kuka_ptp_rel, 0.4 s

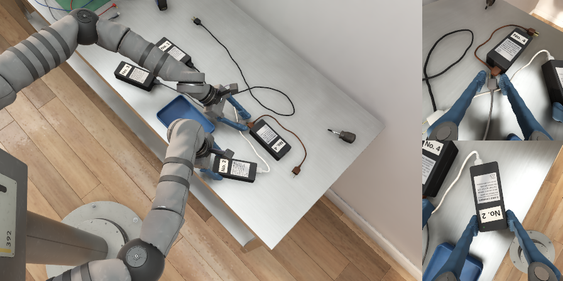R joints 86 -9 -104 62 -138 92 70, 623 112 26, 37 -11 -92, -35 -93 -3, 59. L joints 76 48 -96 83 -123 31 16, 737 253 24, 66 -31 -68, -43 -90 0, 30. Camera 516 -197 1063, 9 36 -93, 98 -18 3

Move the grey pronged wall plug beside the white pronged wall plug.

R: GRIP(49.0)
L: PTP_REL {A1 -0.14, A2 -0.23, A3 0.03, A4 -0.43, A5 0.37, A6 -0.22, A7 -0.34}
L: GRIP(0.4)
